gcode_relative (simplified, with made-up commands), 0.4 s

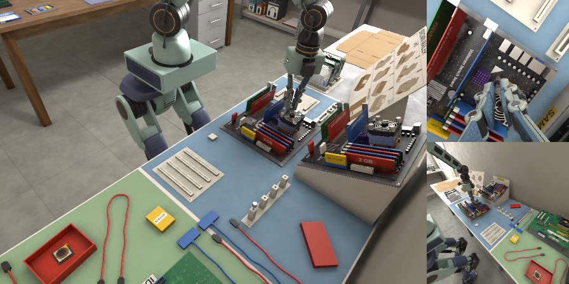R 455 136 96, 0 0 -100, 67 74 0, 10. Base. Camera 771 -612 630, -47 55 -69, 73 68 5

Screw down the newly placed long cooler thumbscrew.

G91 G1 X-0.4 Y-0.5 Z-0.1 A0.2 B0.6 C-51.1 S0.3
